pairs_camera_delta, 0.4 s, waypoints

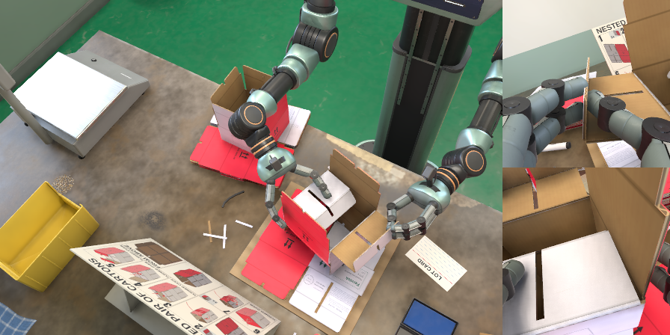R 117 90 1047, 54 84 -3, -84 54 -2, 104, tips 0 -61 146, 12 60 147, -12 60 147. L 302 128 970, -75 59 -29, -58 -39 72, 0, tips 0 6 144, 12 -7 146, -12 -6 146. Base. Camera 1151, -12 -51 -85

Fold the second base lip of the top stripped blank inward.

R: position x=+0 y=-1 z=+0 grip=-1 thumb thumb_x=+0 thumb_y=+0 thumb_z=+0 index index_x=+0 index_y=+0 index_z=+0 middle middle_x=+0 middle_y=+0 middle_z=+0 | L: position x=-5 y=-2 z=+9 rotation rx=-18.1 ry=+15.4 rz=-6.6 thumb thumb_x=+0 thumb_y=-29 thumb_z=-20 index index_x=+0 index_y=+24 index_z=-14 middle middle_x=+0 middle_y=+24 middle_z=-14
